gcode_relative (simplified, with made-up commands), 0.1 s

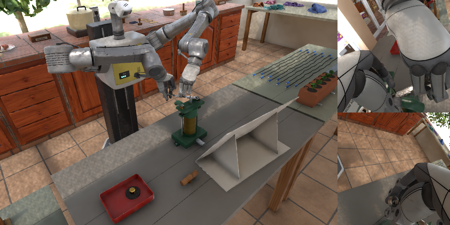R 537 -48 202, 15 9 -99, -50 87 0, 5, tips 17 40 134, 26 61 135, 7 61 135, -11 44 71. L 596 -9 221, -14 -14 -98, -56 83 -4, 9, tips 17 -33 123, 18 -70 124, 7 -47 80, -11 -43 71. Base. Camera 1269 -652 765, -63 53 -57, 65 76 -3

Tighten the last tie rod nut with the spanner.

T1 G91 G1 X-5.0 Y7.9 Z0.0 A0.0 B0.0 C-3.2 S4.6
T2 G91 G1 X-2.1 Y3.6 Z-0.2 A0.0 B0.0 C-3.1 S9.4
